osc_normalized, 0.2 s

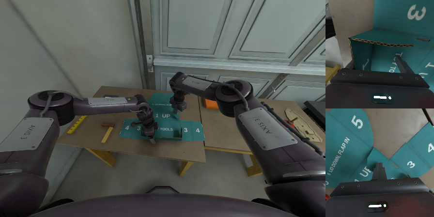R 621 -100 60, 0 0 -100, -74 -67 0, 0. L 468 57 18, -4 -17 -98, 100 1 -5, 96. Base. Head 0 49. Camera 129 0 665, 66 0 -75, 0 -100 0

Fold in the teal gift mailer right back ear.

[0.005, 0.100, -0.131, 0.000, 0.000, 0.000, 0.99, -0.001, 0.003, 0.000, 0.000, 0.000, 0.000, -0.75, 0.000, 0.000, 0.000, 0.000, 0.000]
